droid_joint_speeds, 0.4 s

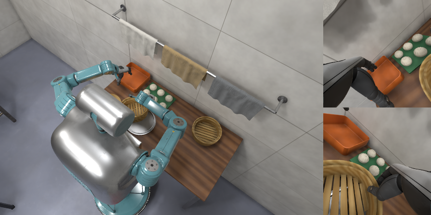R joints 74 -4 -96 79 -138 80 -89, 451 99 82, -15 3 -99, 99 0 -15, 3, tips 27 38 123, 17 60 125, 5 53 122. L joints 28 56 -24 118 41 -76 37, 478 325 164, 0 0 -100, -100 0 0, 96, tips 15 12 123, 21 -106 124, 4 -106 125. Torso joints 366. Base. Camera -130 -379 1372, 42 27 -87, 62 -79 6

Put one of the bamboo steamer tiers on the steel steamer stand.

[-0.01, 0.06, 0.01, 0.09, -0.04, -0.03, 0.05, 1.00, -0.011, -0.008, 0.005, 0.000, -0.005, -0.005, 0.000, -0.005, -0.004, 0.00, 0.00, 0.00, 0.00, 0.00, 0.00, 0.00, 0.00, 0.000, 0.000, 0.000, 0.000, 0.000, 0.000, 0.000, 0.000, 0.000, 0.000, 0.000, 0.000, 0.000]
